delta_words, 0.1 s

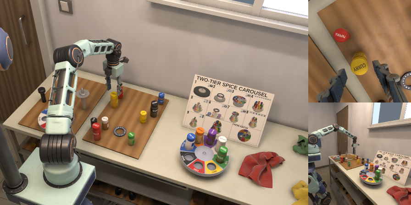R -149 1158 1329, 0 100 0, 81 0 -58, 60. Base. Camera 1302, 4 68 73, 100 -6 0

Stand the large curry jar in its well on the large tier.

R right 1 down 21 away 2 B500500500
